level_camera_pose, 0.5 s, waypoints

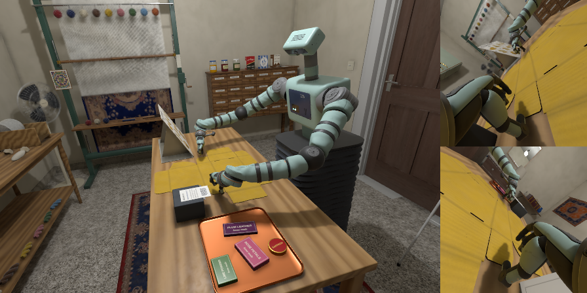R -143 552 1189, -3 94 -34, -8 -34 -94, 31, tips 13 9 91, 13 70 92, 5 36 63. L -51 553 840, -20 94 28, 54 34 -77, 31, tips 13 -9 91, 13 -70 91, 5 -37 62. Base. Camera 576, -2 39 92, 100 6 0
R464638547497594466492466406031t500500500i500500500m500500500 L487638460480594528554534423031t500500500i500500500m500500500 B500500500

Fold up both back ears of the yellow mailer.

R464639547497594466492466406031 L487640460i499500499
